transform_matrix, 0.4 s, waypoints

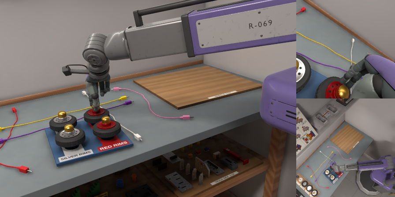R 628 341 79, -1 0 -100, 94 -33 -1, 29, tips 15 26 122, 24 70 123, 6 70 122, -9 32 77, -19 32 69. Base. Camera -196 693 447, 77 -52 -37, -57 -82 -3
matrix: 0.332 0.943 -0.009 0.628 0.943 -0.332 -0.002 0.341 -0.005 -0.008 -1.000 0.079; gripper: 0.029; thumb: 0.015 0.026 0.122; index: 0.024 0.070 0.123; middle: 0.006 0.070 0.122; ring: -0.009 0.032 0.077; little: -0.019 0.032 0.069
base: 0.000 0.000 0.000

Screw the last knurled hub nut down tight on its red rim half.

matrix: -0.475 0.880 -0.004 0.627 0.880 0.475 0.000 0.341 0.002 -0.004 -1.000 0.079; thumb: 0.016 0.026 0.122; middle: 0.006 0.069 0.122; ring: -0.009 0.031 0.078; little: -0.018 0.032 0.070
